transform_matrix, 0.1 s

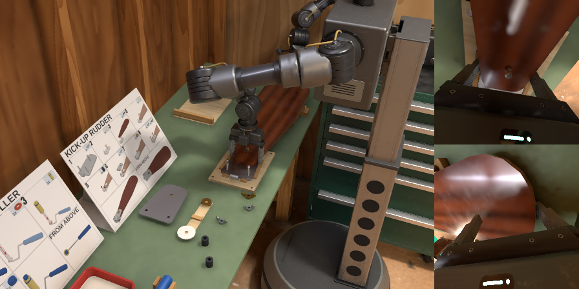R 335 -384 43, 1 36 -93, -2 -93 -36, 110. L 345 178 31, 0 1 -100, -100 1 0, 98. Base. Camera -91 1532 1124, 30 -75 -59, -93 -38 0
right matrix: 1.000 -0.016 0.009 0.335 -0.018 -0.931 0.364 -0.384 0.003 -0.364 -0.931 0.043; gripper: 0.110
left matrix: -0.014 -1.000 0.000 0.345 -1.000 0.014 0.013 0.178 -0.013 0.000 -1.000 0.031; gripper: 0.098
base: 0.000 0.000 0.000

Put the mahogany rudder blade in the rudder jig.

right matrix: 1.000 -0.018 0.009 0.336 -0.020 -0.931 0.365 -0.384 0.002 -0.365 -0.931 0.043
left matrix: -0.013 -1.000 0.000 0.345 -1.000 0.013 0.014 0.178 -0.014 0.000 -1.000 0.031; gripper: 0.110
